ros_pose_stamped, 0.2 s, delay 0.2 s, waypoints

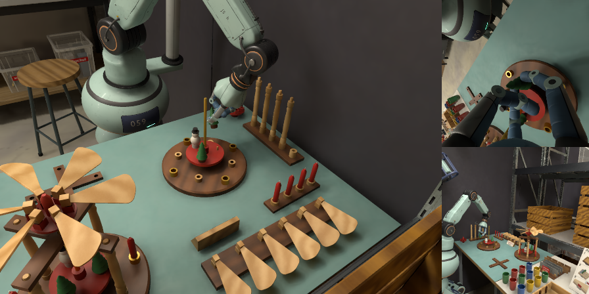R 336 130 923, -46 -25 -85, 82 24 -51, 28, tips 0 28 102, 17 8 146, -16 8 146. Base. Camera 1016 -296 1432, -65 44 -62, 54 84 4
pose: {position: {x: 0.3356, y: 0.1301, z: 0.9230}, orientation: {x: -0.566, y: -0.778, z: 0.246, w: 0.117}}
gripper: {position: 0.0279}
thumb: {thumb_x: 0.0000, thumb_y: 0.0284, thumb_z: 0.1024}
index: {index_x: 0.0173, index_y: 0.0083, index_z: 0.1460}
middle: {middle_x: -0.0164, middle_y: 0.0079, middle_z: 0.1464}
base: {forward: 0.0000, left: 0.0000, turn_left: 0.000}

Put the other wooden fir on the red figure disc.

pose: {position: {x: 0.4058, y: 0.1078, z: 0.9356}, orientation: {x: -0.395, y: -0.841, z: 0.341, w: 0.145}}
gripper: {position: 0.0135}
thumb: {thumb_x: 0.0000, thumb_y: 0.0282, thumb_z: 0.1019}
index: {index_x: 0.0026, index_y: 0.0064, index_z: 0.1398}
middle: {middle_x: -0.0005, middle_y: 0.0070, middle_z: 0.1396}
base: {forward: -0.0005, left: 0.0002, turn_left: 0.000}
